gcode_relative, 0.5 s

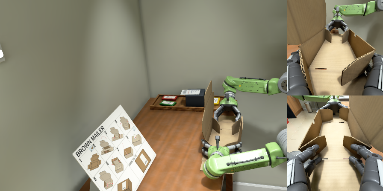R 540 -113 814, 1 83 -56, 100 -2 0, 81, tips 19 -49 146, 18 48 146, -18 46 146, -18 -46 146. L 546 97 808, 2 -98 -21, -100 -2 0, 126, tips 18 86 137, 18 -85 141, -18 -82 140, -18 86 138. Base. Camera 374 1415 1638, 34 -86 -38, -94 -32 -12

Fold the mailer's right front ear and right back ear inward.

T1 G91 G1 X1.4 Y30.8 Z-0.4 A0.0 B0.0 C0.0 S80.7
T1 M100 (thumb) -0.4 1.8 -0.3
T1 M100 (index) 0.0 -1.3 1.1
T2 M100 (middle) 0.0 0.9 1.0
T2 M100 (ring) 0.0 -0.1 -0.3
